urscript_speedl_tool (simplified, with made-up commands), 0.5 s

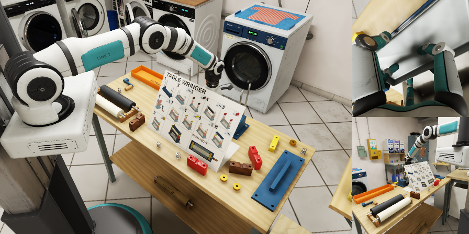R 166 823 981, 0 100 -1, -66 -1 -75, 109, tips 0 -73 146, 36 -12 144, 35 46 147, -34 45 147, -36 -12 144. Base. Camera 879, 0 67 75, 100 1 0

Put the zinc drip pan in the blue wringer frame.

speedl(in_tool([0.000, 0.001, 0.038, 0.00, 0.00, 0.00]), a=5)
rq_move(104)
set_thumb([0.000, 0.000, 0.000])
set_index([0.000, 0.000, 0.000])
set_middle([0.000, 0.000, 0.000])
set_ring([0.000, 0.000, 0.000])
set_little([0.000, 0.000, 0.000])
set_base([0.000, 0.000, 0.000])
